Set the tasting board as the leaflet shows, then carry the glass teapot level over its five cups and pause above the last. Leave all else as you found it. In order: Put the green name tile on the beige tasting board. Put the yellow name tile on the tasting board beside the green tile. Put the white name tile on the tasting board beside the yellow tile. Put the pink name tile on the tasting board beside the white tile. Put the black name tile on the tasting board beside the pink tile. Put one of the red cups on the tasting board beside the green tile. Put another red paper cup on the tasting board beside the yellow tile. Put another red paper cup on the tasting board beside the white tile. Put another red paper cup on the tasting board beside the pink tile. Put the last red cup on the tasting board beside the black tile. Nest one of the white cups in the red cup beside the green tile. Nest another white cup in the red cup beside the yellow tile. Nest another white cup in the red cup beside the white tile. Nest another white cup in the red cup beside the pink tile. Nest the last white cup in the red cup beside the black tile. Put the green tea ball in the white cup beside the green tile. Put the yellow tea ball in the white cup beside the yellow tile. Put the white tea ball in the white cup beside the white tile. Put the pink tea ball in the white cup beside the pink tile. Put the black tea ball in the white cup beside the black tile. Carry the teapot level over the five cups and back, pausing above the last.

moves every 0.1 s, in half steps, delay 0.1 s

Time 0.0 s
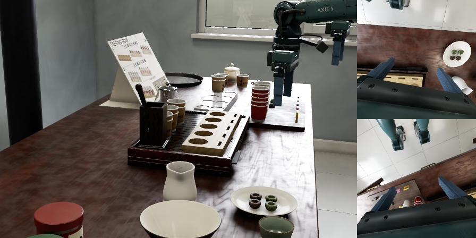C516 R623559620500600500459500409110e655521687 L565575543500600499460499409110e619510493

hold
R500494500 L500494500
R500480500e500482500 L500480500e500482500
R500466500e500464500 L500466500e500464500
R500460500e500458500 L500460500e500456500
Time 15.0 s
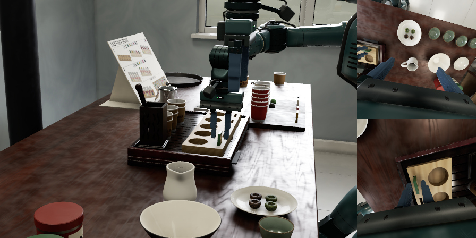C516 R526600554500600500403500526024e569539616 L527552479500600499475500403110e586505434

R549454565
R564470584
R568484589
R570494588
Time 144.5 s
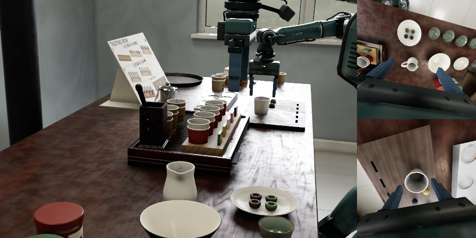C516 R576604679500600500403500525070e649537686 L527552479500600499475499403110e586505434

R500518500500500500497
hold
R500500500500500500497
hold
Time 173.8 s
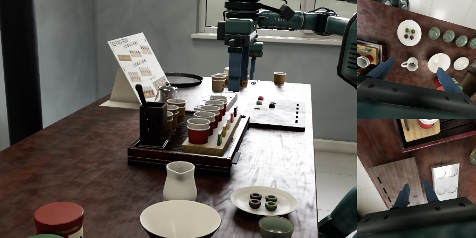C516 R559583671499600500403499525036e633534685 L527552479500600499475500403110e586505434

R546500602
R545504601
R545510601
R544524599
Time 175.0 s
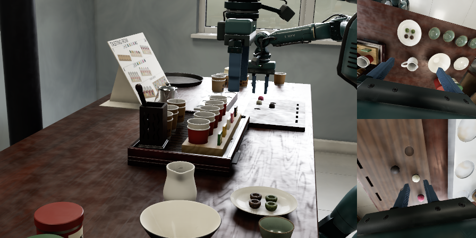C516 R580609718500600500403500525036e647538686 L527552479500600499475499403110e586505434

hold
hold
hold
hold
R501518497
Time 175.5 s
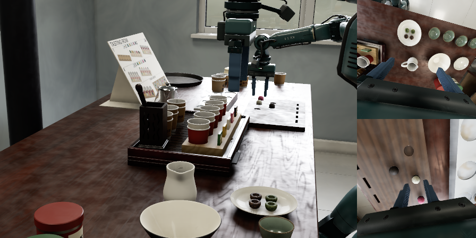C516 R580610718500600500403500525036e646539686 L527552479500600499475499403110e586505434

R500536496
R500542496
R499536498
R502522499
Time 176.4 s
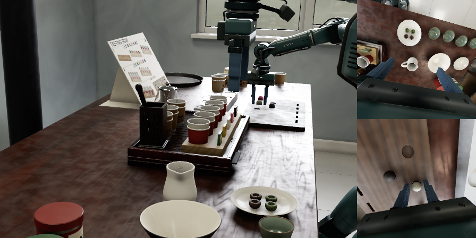C516 R580619717500600500403500525030e645541686 L527552479500600499475499403110e586505434

hold
hold
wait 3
R500488500
R499472498
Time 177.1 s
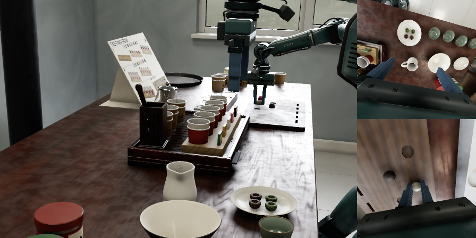C516 R580618717500600500403500525021e645540686 L527552479500600499475499403110e586505434

R495442489
R488418477
R481404463
R475404452
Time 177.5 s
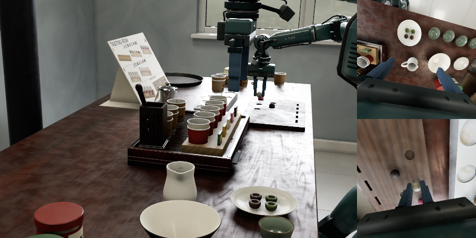C516 R579605714500600500403500525021e648538686 L527552479500600499475499403110e586505434

R472410440
R466420430
R461434419
R456448410e465484498
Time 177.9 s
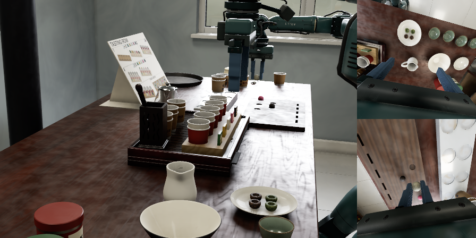C516 R572586700500600501403500525021e645535686 L528552479500600499475499403110e586505434

R453462405e458484497
R451474401e453484495
R452488399e447492493
R451494397
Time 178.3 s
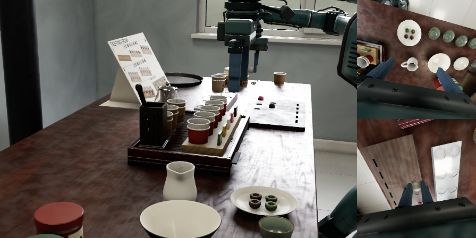C516 R562579680500600501403500525021e635532685 L527552479501600499475499403110e586505434

R450500398
R450500398
R451502397
R451500397
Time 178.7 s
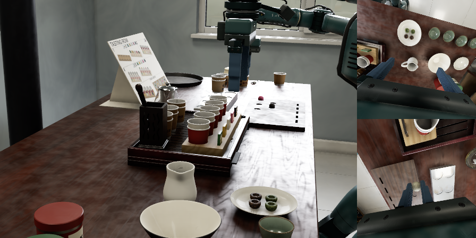C516 R552578658500600501403500525021e620531681 L527552479500600499475499403110e586505434

R450500398
R450500398e423488459
R451500397
R451500400
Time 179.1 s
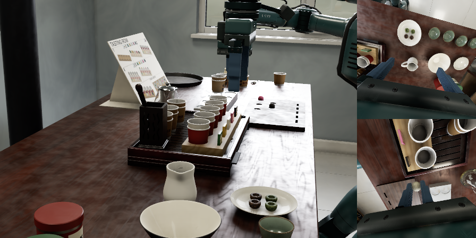C516 R541579635501600500403501525021e603529672 L527552479500600499475499403110e586505434

R451500400
R451500400
R451506397
R452514399
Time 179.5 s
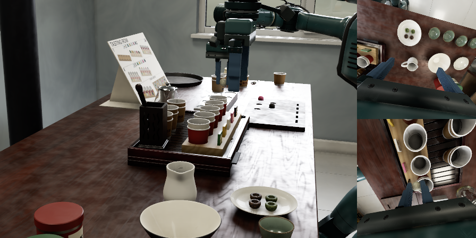C516 R530579614501600500403501525021e587529658 L527552479500600499475499403110e586505434

R454526407
R461538419
R477540451
R492536484
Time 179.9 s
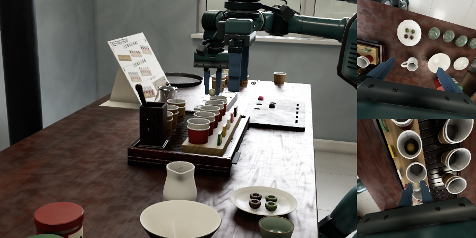C516 R521585595501600500403501525021e577533644 L527552479500600499475499403110e586505434

R499520503
hold
R500500500
hold
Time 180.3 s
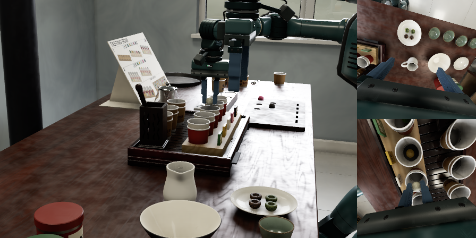C516 R521589594500600500403500525021e577534644 L527552479500600499475499403110e586505434

hold
hold
R503520501
R503538501
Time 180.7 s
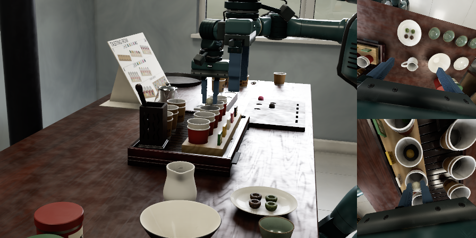C516 R521590594500600500403500525021e577535644 L528552479500600499475500403110e586505434

R501548502
R499542503
R501526502
R500508500
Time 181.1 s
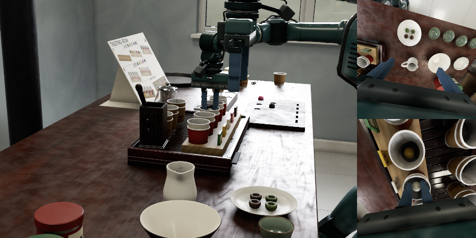C516 R521598595501600500403500525021e577539644 L527552479500600499475499403110e586505434

hold
hold
R500500500500500500510
R500500500500500500505
hold
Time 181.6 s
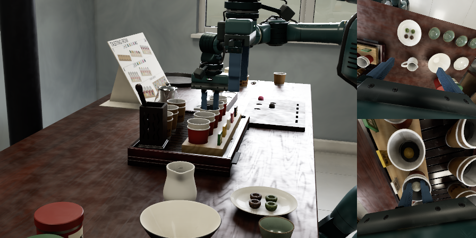C516 R521598595500600500403500525026e577539644 L527552479500600499475499403110e586505434

hold
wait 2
R500464500
R503430505
R518428540
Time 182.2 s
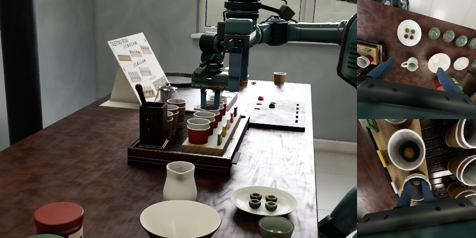C516 R521593595500600500403500525026e577535645 L527552479501600499475499403110e586505434

R536452578e546472571
R543476601e558482583
R546494602500502500510
R547508604
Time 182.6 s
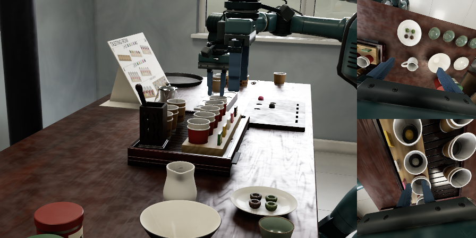C516 R529584611500600500403500525026e589531661 L527552480500600499475499403110e586505434

R547512604
R547514604
R547514604
R547516604
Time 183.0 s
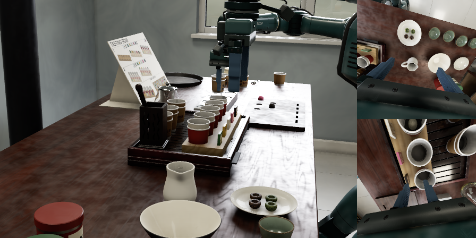C516 R539587634499600500403499526036e605533674 L527552479500600499475500403110e586505434

R547516604
R547514604
R547514604
R547514604
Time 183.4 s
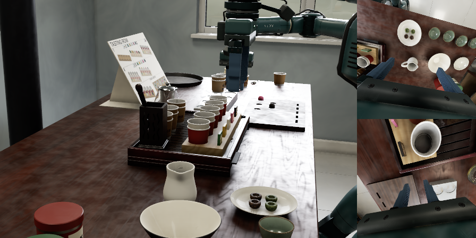C516 R549590656500600500403500526036e622535682 L527552479500600499475500403110e586505434

R547514604
R547514604
R547514604e555496510 Le502500499
R547516604
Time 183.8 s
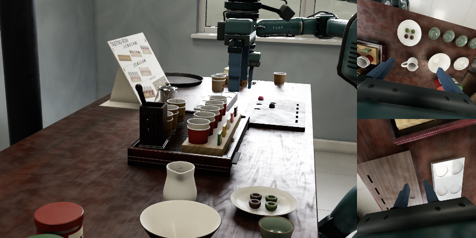C516 R559593678500600500403500526036e635536685 L527552479500600499475500403110e586505434

R547514604
R547516604
R547514604
R547514604
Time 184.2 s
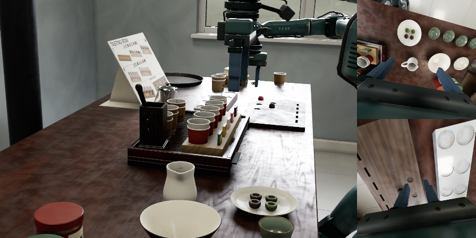C516 R569597701500600500403500526036e643537686 L527552479500600499475500403110e586505434

R547514604
R544518603
R544524603502498499500
R542536595
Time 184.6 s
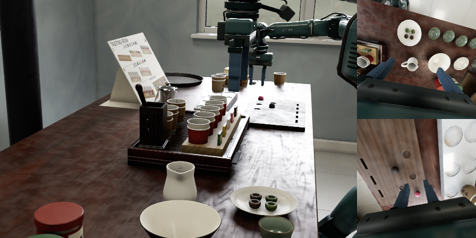C516 R579600723499600500403500526036e644538686 L527552479500600499475500403110e586505434

R536544583
R524542551
R506536517
R498522501
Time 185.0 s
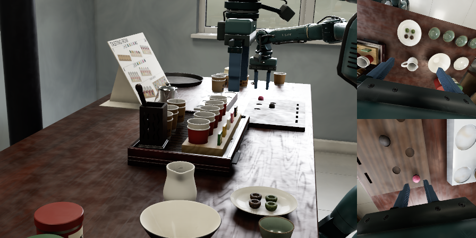C516 R586609737500600500403500525036e639541686 L527552480500600499475499403110e586505434

hold
hold
hold
hold
R501518497
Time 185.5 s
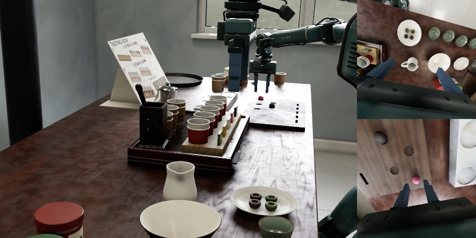C516 R586610737500600500403500525036e638541686 L527552479500600499475499403110e586505434

R501536497
R501542497
R500534500
R499520498
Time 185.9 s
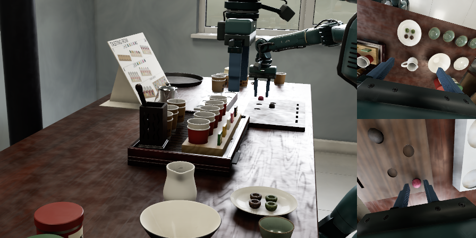C516 R586617737500600500403500525036e637544685 L527552479500600499475499403110e586505434

hold
hold
R500502500499500498481
hold
